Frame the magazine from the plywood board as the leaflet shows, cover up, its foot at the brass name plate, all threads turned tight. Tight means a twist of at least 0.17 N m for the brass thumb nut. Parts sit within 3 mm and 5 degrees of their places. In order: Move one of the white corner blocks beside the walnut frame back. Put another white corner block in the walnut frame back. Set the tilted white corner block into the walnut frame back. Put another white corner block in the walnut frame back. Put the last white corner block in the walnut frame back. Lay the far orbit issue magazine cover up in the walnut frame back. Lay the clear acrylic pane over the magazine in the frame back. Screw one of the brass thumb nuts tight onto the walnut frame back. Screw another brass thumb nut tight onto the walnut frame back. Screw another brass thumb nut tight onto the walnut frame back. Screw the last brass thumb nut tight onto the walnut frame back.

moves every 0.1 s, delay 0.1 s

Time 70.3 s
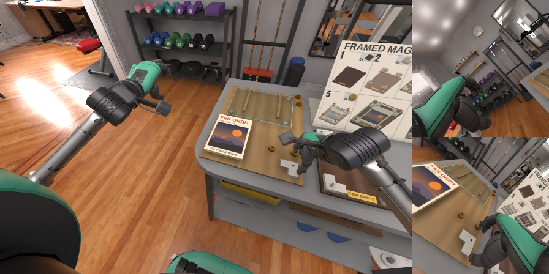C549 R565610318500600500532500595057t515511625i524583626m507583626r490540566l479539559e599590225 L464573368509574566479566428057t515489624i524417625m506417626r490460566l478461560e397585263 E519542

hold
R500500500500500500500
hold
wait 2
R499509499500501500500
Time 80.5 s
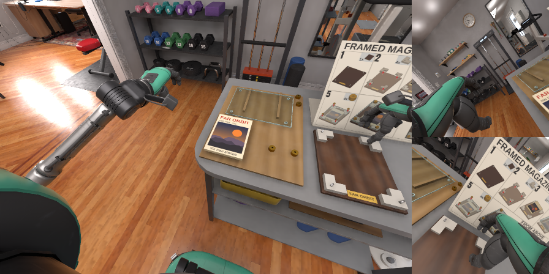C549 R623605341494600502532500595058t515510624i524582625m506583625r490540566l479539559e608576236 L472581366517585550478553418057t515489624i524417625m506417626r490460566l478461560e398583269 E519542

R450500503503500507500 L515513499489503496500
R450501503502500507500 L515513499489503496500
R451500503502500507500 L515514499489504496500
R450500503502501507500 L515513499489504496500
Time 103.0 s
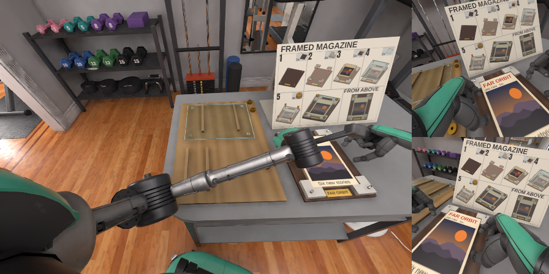C549 R610612328453588500497498600028t515517624i515576625m506543574r490541566l479539559e607582225 L569612327543590502506500400028t515483624i515424625m507456574r490459566l479461560e468594286 E519542

R489486504499503498500 L481487515502505502500e482496514
R479487507498506497500 L469488525503507503500t500502500
R470494510497509496500 L462494531503509504500
R465497512496510495500 L459498534503511505500
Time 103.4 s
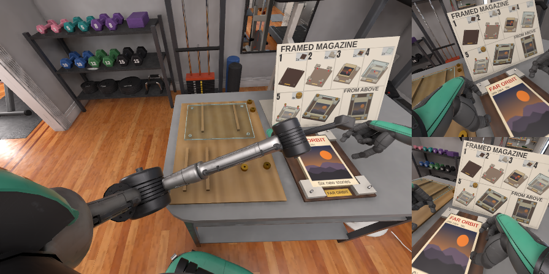C549 R606608329455589501501500600031t515515624i515579625m506543574r490541566l479539559e607581225 L562608333541591502500502400032t515485624i515421625m507456574r490459566l479461560e462592290 E519542

R464499512497511494500 L459499534503511504500
R465499512497511494500 L459499534502511504500
R465500512497511495500 L459499534502510504500e463487512
R465499512498511495500 L460499534502510504500
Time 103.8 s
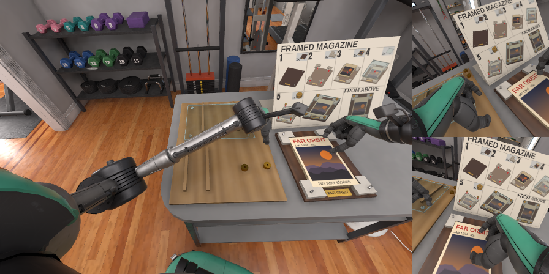C549 R592608334462593503517504599032t515515624i515579625m506543574r490541566l479539559e605584227 L545608347535594499484505401032t515486624i515421625m507456574r490459566l479461560e446590295 E519542

R465500512498511495500 L459499534502511504500
R465499511498511495500 L459499533502511504500
R465499511498511495500 L459499534502511504500
R465500512498511495500 L459499534502511504500
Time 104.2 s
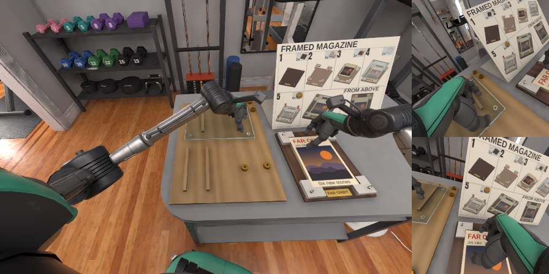C549 R578608339469595505533505594032t515515624i515579625m506543574r490541566l479539559e600586233 L528608361529596497469507405032t515486624i515421625m507456574r490459566l479461560e433584299 E519542

R465500512498511495500 L459499534502510504500
R465500512499511494500 L459500534502510504500
R465499512499511494500 L460499534501511504500
R465500512499512495500 L459499534501511504500
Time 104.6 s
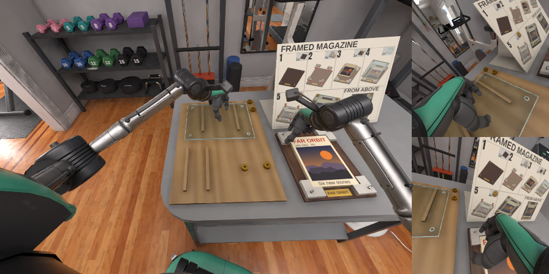C549 R564608344477597507548505588032t515515624i515579625m506543574r490541566l479539559e591588243 L511608374523597496454507411032t515486624i515421625m507456574r490459566l479461560e424578301 E519542

R465500512499512495500e474497525 L459499534501511503500
R465500511500511495500 L459500534501511504500
R467500511500510496500 L460499534501511504500
R472502509500509497500 L462500532501510504500
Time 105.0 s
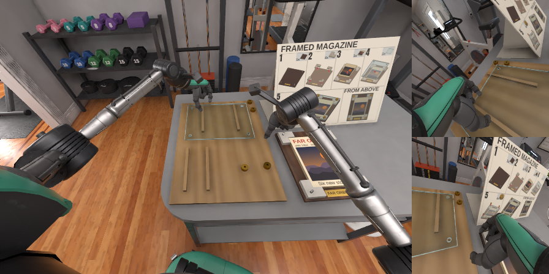C549 R550608349486599509562501579032t515515624i515579625m506543574r490541566l479539559e580588253 L494608388517598493440504420032t515486624i515421625m507456574r490459566l479461560e423572304 E519542

R477504507500508497500 L466502528501509503500
R486508504500505498500 L476508520501507502500
R493510502500502499500 L486511511501504502500
R498508500 L494509504
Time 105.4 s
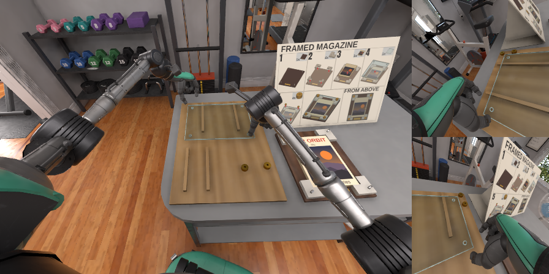C549 R541610352491599511570499571032t515515624i515579625m506543574r490541566l479539559e571586259 L480609400512599492430502428032t515486624i515421625m507456574r490459566l479461560e428566309 E519542

hold
L500500500500500500500
hold
hold
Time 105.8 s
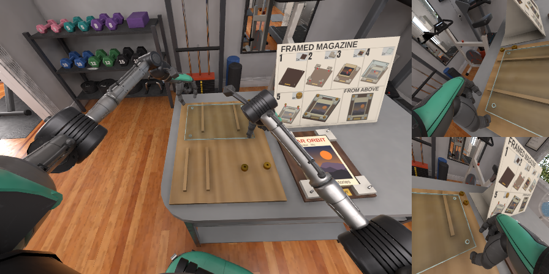C549 R540612353491599511570499571032t515515624i515579625m506543574r490541566l479539559e570587259 L478612401511599492429502429032t515486624i515421625m507456574r490459566l479461560e429566310 E519542

R499506500 L500508498
R498513500501500500500 L500515497499499500500
R497516501 L501518497
R498514502 L502515498
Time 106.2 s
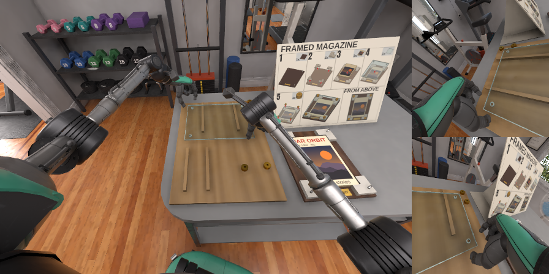C549 R539614353491599511570499571032t515515624i515579625m506543574r490541566l479539559e570588258 L478615400511599491430501429032t515486624i515421625m507456574r490459566l479461560e429567309 E519542

R498512501 L501513498
R499510500 L500510499
R500508500 L500507499
R500506500 L501505499
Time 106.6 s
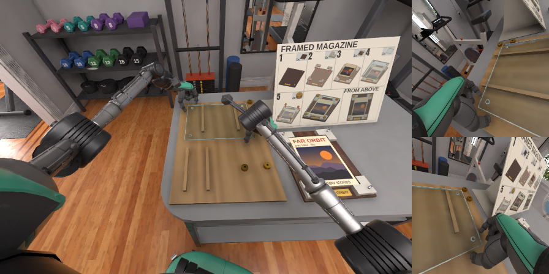C549 R539620353491599511570498571032t515515624i515579625m506543574r490541566l479539559e569589257 L479620400511599491430501429032t515486624i515421625m507456574r490459566l479461560e430569309 E519542

hold
L500503500
hold
hold
R498501502t501499501 L502500499t501500501
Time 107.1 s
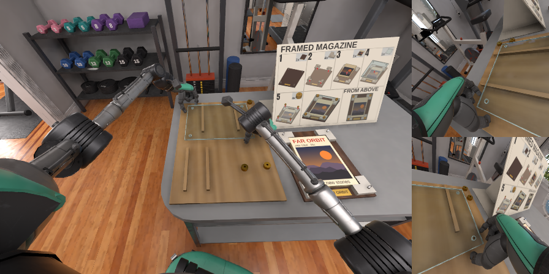C549 R539620354491599511570499571032t515515624i515579625m506543574r490541566l479539559e568589257 L479621400511599491430501429032t514486624i515421625m507456574r490459566l479461560e431569309 E519542

R497499504 L504499497
R495498505t501499501 L505498496
R495499504 L504499495t501500500
R496499504 L504499495
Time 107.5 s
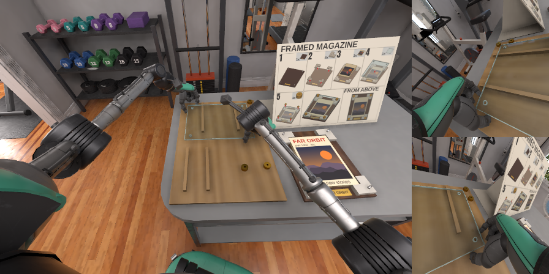C549 R538620354491599511570499571033t515514625i515579625m506543574r490541566l479539559e567588258 L480621398511599491430501429032t515486625i515421625m507456574r490459566l479461560e430570308 E519542

R497499503 L503499496
R497499502 L503499498
Rt502501500 L502499499500500500500t503499500
Lt504498500
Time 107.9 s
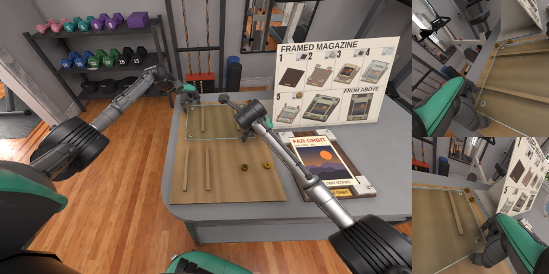C549 R537620356491599511570498571034t513513625i515581625m506543574r490541566l479539559e566588259 L481621397511599491430501429034t513487625i515421625m507456574r490459566l479461560e429571307 E519542

Rt503502500i501498500
Rt502506499i501494499r500500499 Lt505497499
R498498501t502515498i502486498m500500497r500500497l500500498 L502498499
R498496501t503522496i503478496 L502496499t506496500
R498493501t502515498i502484498m500500497r500500497l501500497e502496504 L502493499t506496500
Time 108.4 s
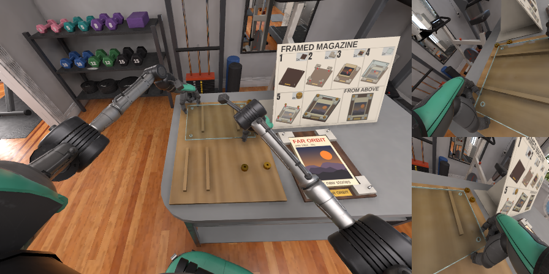C549 R537620356491599511571498571029t513517624i515579625m506543573r490541564l479539558e566588259 L481620397510599491430501429034t513488624i515421625m507456574r490459566l479461560e429571307 E519542

R497489501t503506499i501491499m500500497r500500497 L503490499t507496500
R497486501t503498501i501500501m500500497r500500497l501501498 L503487498t507495500
R497484500t503496501i501501501m500500497r500500497l500500498 L503484498e495494502
R497481500t503496501i501502501m500500497r500500497l500500498 L503481499t508495500
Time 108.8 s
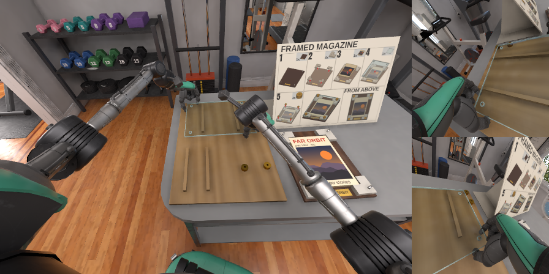C549 R537616356491599511571498571022t513522624i515574625m506543569r490541561l479540555e567586260 L481617397510599491430501429034t513487624i515420625m507456574r490459566l479461560e428570307 E519542

R497480501t503496500i501501500m500501498r500501498l500501499 L503480499t508495500
R497481501t501496500i500501500m500501500r500501500l500501500 L503483499t508494500
R497485500t500497500i501500500m500500502r500500502l500500502 L503486499
R497490500m500499503r500500503 L503490499
